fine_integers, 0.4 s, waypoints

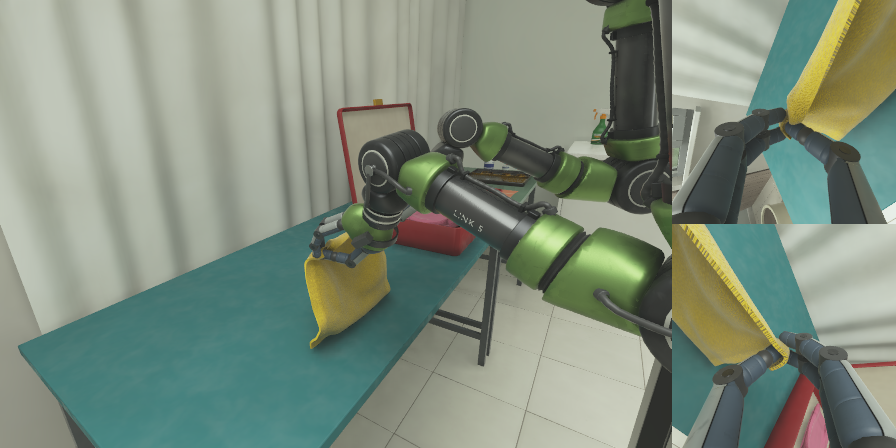R 454 -82 239, 85 -1 -53, 50 -35 79, 0, tips 0 -7 146, 12 3 147, -12 4 147. L 455 141 218, 85 -1 -53, -50 -34 -80, 0, tips 0 9 144, 12 -6 146, -12 -3 145. Base. Camera 86 604 473, 56 -76 -33, -82 -58 -4
45386,-8182,23931,19315,13347,10642,0,0,-711,14563,1151,348,14739,-1152,447,14673,45526,14123,21810,-19188,13592,-10742,0,0,869,14372,1151,-606,14617,-1151,-338,14458,0,0,0

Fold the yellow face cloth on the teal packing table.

49319,-8265,22459,19249,13317,10659,0,0,2706,12208,1152,-2530,12911,-1151,-2219,13005,49285,14115,20463,-19182,13606,-10738,0,0,-2080,12453,1152,1867,13137,-1152,1864,13227,-3,-9,0
